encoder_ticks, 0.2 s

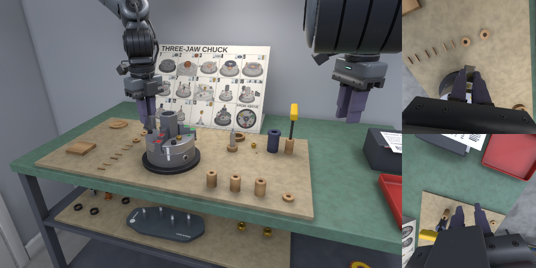R joints -12 1 3 103 52 -92 5, 330 -331 160, 0 0 -100, -86 -51 0, 24. L joints 58 34 -116 97 -47 -31 27, 305 180 102, 0 0 -100, 87 -48 0, 16. Torso joints 785. Base. Camera -302 -206 382, 85 31 -43, 34 -94 -2
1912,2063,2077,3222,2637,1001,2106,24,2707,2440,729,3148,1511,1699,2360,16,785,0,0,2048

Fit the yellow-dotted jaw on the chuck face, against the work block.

1912,2062,2077,3222,2637,1001,2106,24,2705,2436,731,3151,1507,1695,2367,0,785,0,0,2048
